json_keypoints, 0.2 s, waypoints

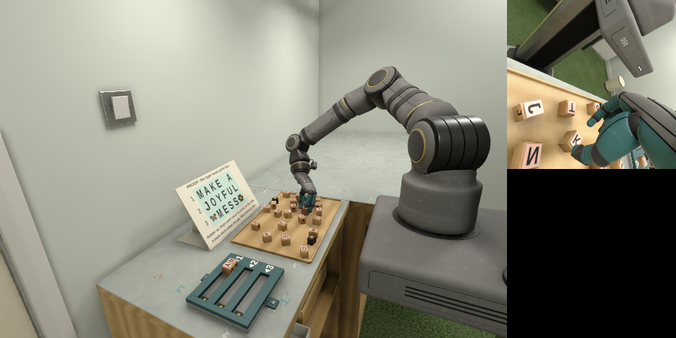R 387 -138 52, 16 18 -97, -74 68 0, 19, tips 13 18 104, 13 62 105, 6 37 62. Base. Camera 126 595 452, 49 -81 -31, -87 -49 -7
{"arm": {"points": [367.4, -159.3, 168.9, 401.5, -151.2, 52.5, 372.7, -124.7, 52.4], "thumb": [12.9, 17.5, 104.4], "index": [12.8, 61.7, 105.0], "middle": [5.6, 36.9, 62.0]}, "base": [0.0, 0.0, 0.000]}

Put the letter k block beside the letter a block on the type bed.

{"arm": {"points": [367.9, -160.5, 167.6, 401.5, -152.5, 51.1, 372.6, -126.5, 51.0], "thumb": [13.0, 17.2, 104.4], "middle": [5.6, 36.6, 61.3]}, "base": [0.4, 0.5, 0.001]}
